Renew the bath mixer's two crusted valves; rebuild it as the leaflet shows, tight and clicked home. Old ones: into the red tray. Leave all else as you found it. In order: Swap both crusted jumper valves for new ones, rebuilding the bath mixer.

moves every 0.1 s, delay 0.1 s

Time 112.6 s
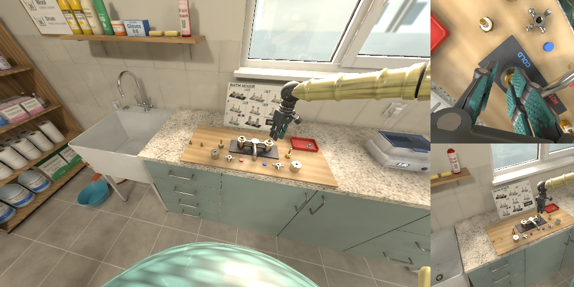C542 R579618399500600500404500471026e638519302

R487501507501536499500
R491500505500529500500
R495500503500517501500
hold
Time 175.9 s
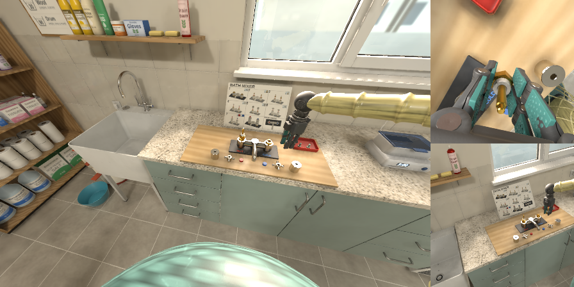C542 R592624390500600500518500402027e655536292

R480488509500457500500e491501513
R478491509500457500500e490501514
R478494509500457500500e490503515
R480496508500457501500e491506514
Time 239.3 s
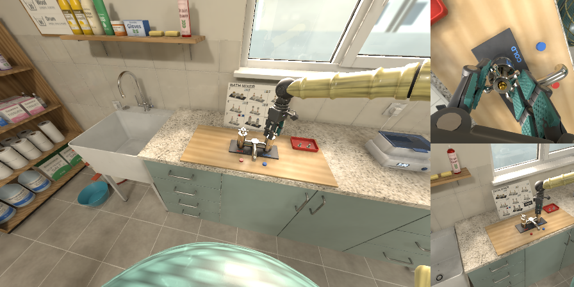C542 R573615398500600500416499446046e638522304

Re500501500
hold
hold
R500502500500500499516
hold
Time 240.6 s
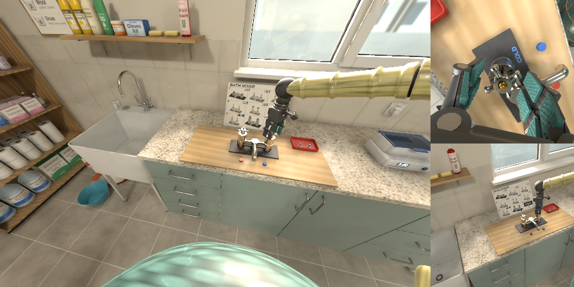C542 R573613399500600500416500446063e637520303

R499473497500501500474e502492492
R494469485500506500500
R489472472500511500500
R486490464500515500500e506485481
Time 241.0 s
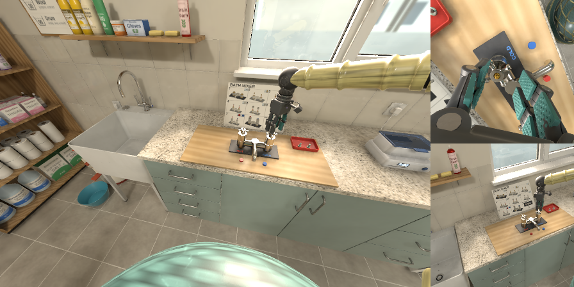C542 R571602394500600500413500451038e638516300

R486512463500518500500e506492486
R489532469499519500500e503498494
R492542477499519500500e500502502
R493547482499519500500e498506508
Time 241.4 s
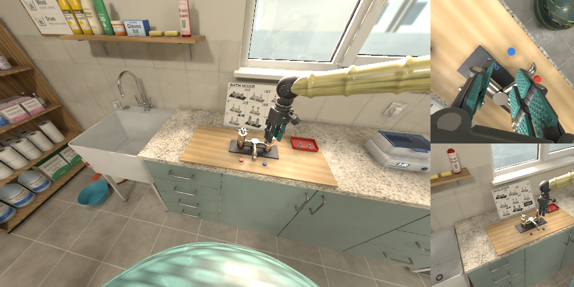C542 R566609380500600500403500476036e640512294

R494546486500519500500e497507511
R496545490500520500500e495508513
R497543492500519500500e494508513
R498535494500516500500e494507511
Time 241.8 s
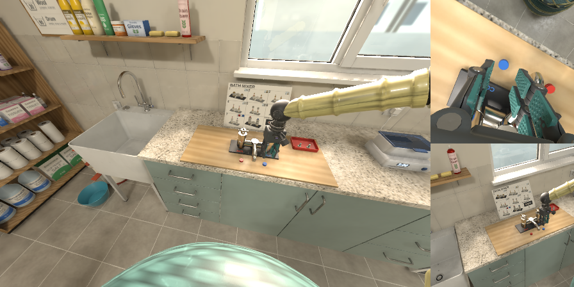C542 R564630375500600500400500506036e638515298

R498525496501513500500e496505509
R499512498501508500500e498502504
Re499500501
R500500500
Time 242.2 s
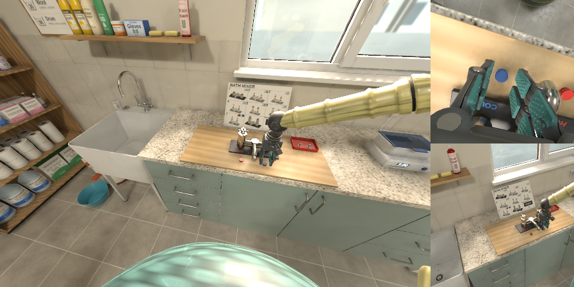C542 R564639373500600500402500522036e636517302

hold
hold
R500503500
R500508500
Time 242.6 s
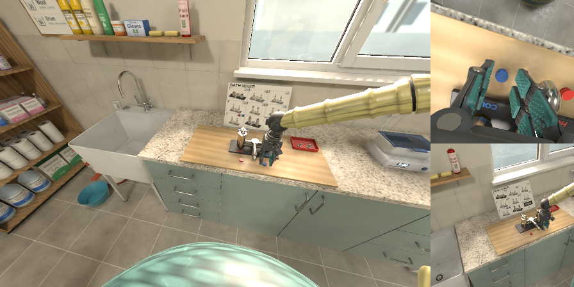C542 R564639373500600500402500522036e636517302

R500510500
R500509500
R500506500
R499503500
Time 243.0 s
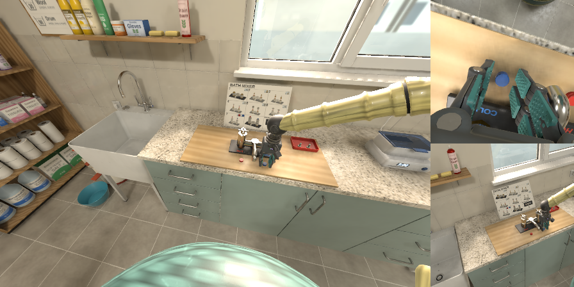C542 R564644373500600500402500522036e635518304

R499501500
hold
R500500500500500500464
hold
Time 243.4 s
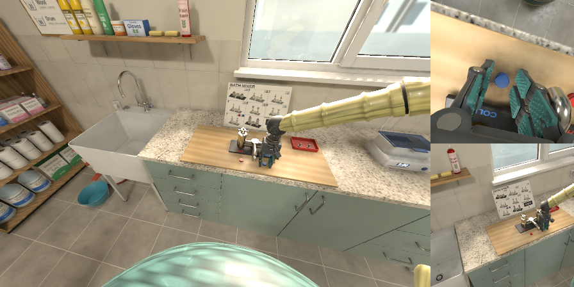C542 R564644373500600500402500522036e635518304

hold
hold
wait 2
R499496500
R499490500
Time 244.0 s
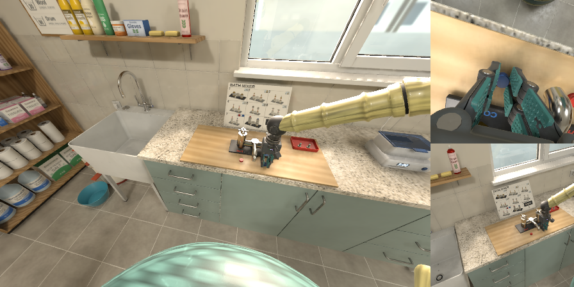C542 R564644373500600500402500522018e635518304

R500479500500498500500e505494491
R500469501500496500500e507492487
R501459503499494500500e506488484
R502452506499493500500e504486483
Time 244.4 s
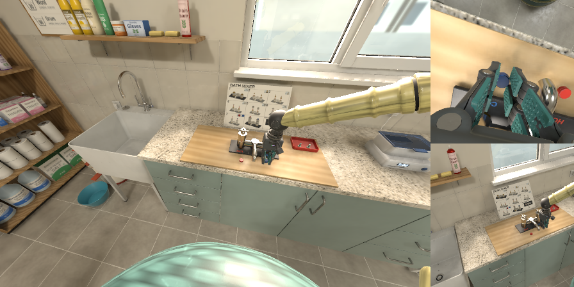C542 R564636374500600501402500519018e637516301

R503451510499493500500e503487485
R504453515500493500500e501489490
R508457524500493500500e498493496
R510464530500493500500e496497502
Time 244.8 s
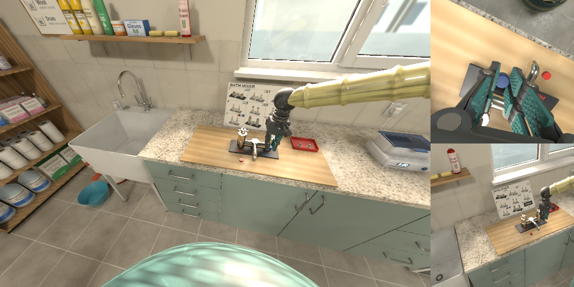C542 R566614378500600500400500508018e638510294

R512477536500493500500e493503510
R513489539500493499500e492508516
R511501532500494499500
R507506522500495500500
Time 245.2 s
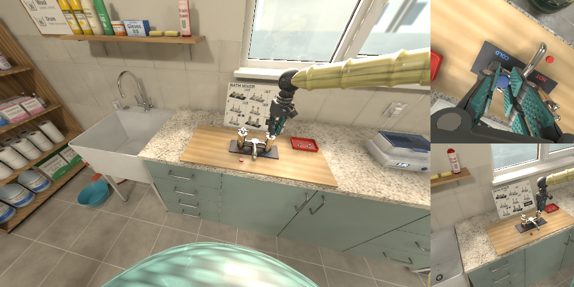C542 R571603393500600500400500497018e636511298

R504505511
hold
hold
hold
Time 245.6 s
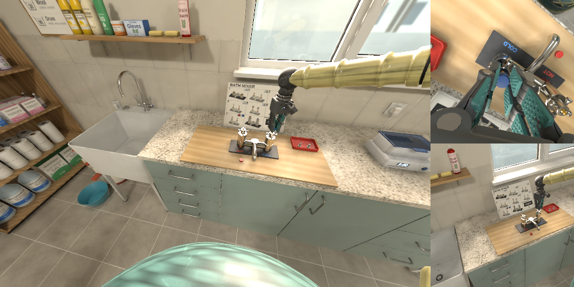C542 R573605399500600499400500493018e635514301

R499504500
R499508499500501500500
R499508499501508500500
R499506500501515500500e497498501
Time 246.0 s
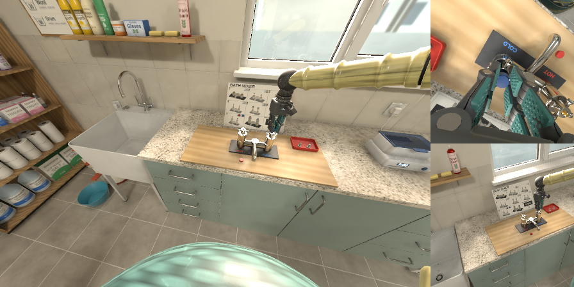C542 R573607398500600500400500493018e634514302

R499505500500518500500e496497502
R500505500500518500500e496497502
R500504500500511500500
R500504500500504500500
